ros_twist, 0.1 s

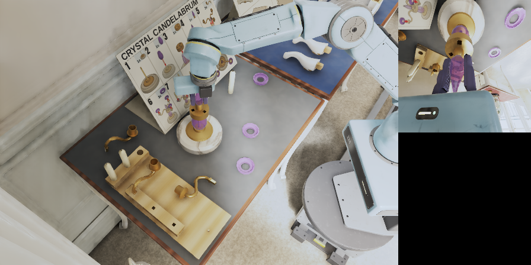R 695 -39 184, 0 0 -100, -99 -14 0, 24. Camera 708 526 878, 0 -55 -84, -100 1 -1

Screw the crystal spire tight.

twist: {linear: {x: 0.001, y: 0.022, z: -0.001}, angular: {x: 0.01, y: 0.01, z: -1.92}}
gripper: {position: 0.000}
